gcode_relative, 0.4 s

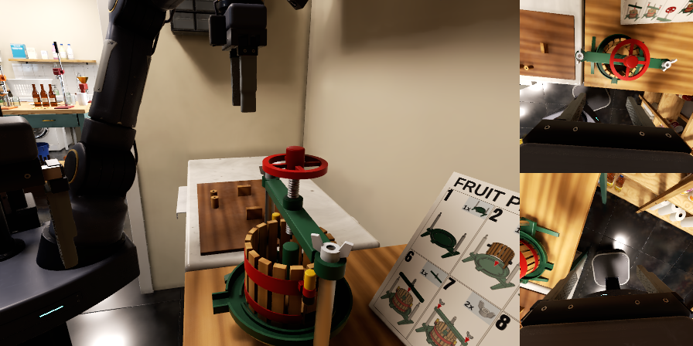R 444 26 280, 0 0 -100, 0 -100 0, 110. L 366 349 393, 1 1 -100, 88 -47 0, 75. Base. Camera 731 68 436, -71 62 -33, 65 76 1

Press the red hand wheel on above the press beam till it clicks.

T2 G91 G1 X-33.7 Y-15.9 Z1.5 A0.3 B-0.3 C0.1 S110.0
